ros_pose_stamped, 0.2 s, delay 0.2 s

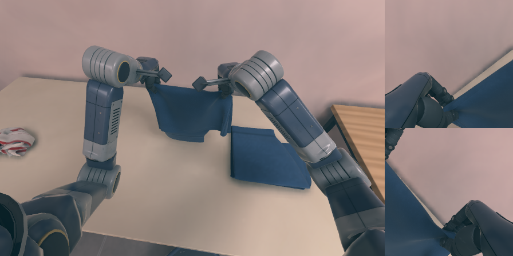R 566 -24 1107, 29 0 -96, 93 26 28, 3, tips 15 34 125, 21 52 126, 2 51 126, -12 47 122, -27 49 109. L 567 196 1107, 29 0 -96, -96 6 -29, 4, tips 16 -32 125, 22 -50 126, 4 -51 127, -13 -48 122, -27 -49 110. Base. Head 8 50. Camera 111 11 1463, 64 9 -77, 14 -99 0
right_pose: {position: {x: 0.5657, y: -0.0240, z: 1.1074}, orientation: {x: 0.604, y: 0.784, z: 0.088, w: 0.116}}
right_gripper: {position: 0.0028}
right_thumb: {thumb_x: 0.0154, thumb_y: 0.0338, thumb_z: 0.1247}
right_index: {index_x: 0.0213, index_y: 0.0520, index_z: 0.1262}
right_middle: {middle_x: 0.0022, middle_y: 0.0513, middle_z: 0.1261}
right_ring: {ring_x: -0.0123, ring_y: 0.0475, ring_z: 0.1219}
right_little: {little_x: -0.0272, little_y: 0.0492, little_z: 0.1091}
left_pose: {position: {x: 0.5675, y: 0.1957, z: 1.1069}, orientation: {x: -0.679, y: 0.720, z: -0.100, w: 0.104}}
left_gripper: {position: 0.0040}
left_thumb: {thumb_x: 0.0157, thumb_y: -0.0318, thumb_z: 0.1246}
left_index: {index_x: 0.0222, index_y: -0.0503, index_z: 0.1257}
left_middle: {middle_x: 0.0041, middle_y: -0.0513, middle_z: 0.1267}
left_ring: {ring_x: -0.0128, ring_y: -0.0480, ring_z: 0.1223}
left_little: {little_x: -0.0272, little_y: -0.0488, little_z: 0.1095}
base: {forward: 0.0000, left: 0.0000, turn_left: 0.000}
head: {pan: 0.138, tilt: 0.871}

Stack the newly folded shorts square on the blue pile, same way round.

right_pose: {position: {x: 0.5889, y: -0.0867, z: 1.1066}, orientation: {x: 0.602, y: 0.782, z: 0.098, w: 0.131}}
right_gripper: {position: 0.0000}
right_thumb: {thumb_x: 0.0213, thumb_y: 0.0774, thumb_z: 0.1008}
right_index: {index_x: 0.0182, index_y: 0.0246, index_z: 0.1120}
right_middle: {middle_x: 0.0051, middle_y: 0.0384, middle_z: 0.1187}
right_ring: {ring_x: -0.0122, ring_y: 0.0480, ring_z: 0.1218}
right_little: {little_x: -0.0271, little_y: 0.0500, little_z: 0.1091}
left_pose: {position: {x: 0.5909, y: 0.1350, z: 1.1070}, orientation: {x: -0.677, y: 0.718, z: -0.113, w: 0.116}}
left_gripper: {position: 0.0000}
left_thumb: {thumb_x: 0.0207, thumb_y: -0.0752, thumb_z: 0.1021}
left_index: {index_x: 0.0174, index_y: -0.0251, index_z: 0.1126}
left_middle: {middle_x: 0.0050, middle_y: -0.0369, middle_z: 0.1188}
left_ring: {ring_x: -0.0126, ring_y: -0.0472, ring_z: 0.1219}
left_little: {little_x: -0.0276, little_y: -0.0492, little_z: 0.1095}
base: {forward: 0.0000, left: -0.0001, turn_left: 0.000}
